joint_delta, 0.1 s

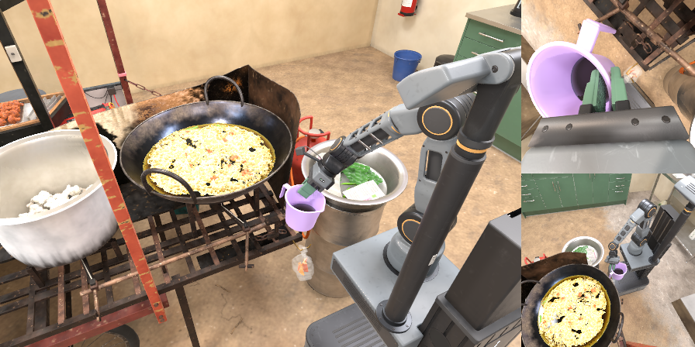R joints -16 2 138 64 36 91, 371 191 279, 17 59 -79, 81 -54 -23, 12. Torso joints 441. Camera -340 658 1064, 70 -31 -64, -41 -91 -1

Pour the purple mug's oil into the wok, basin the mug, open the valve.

R495458451400601573489
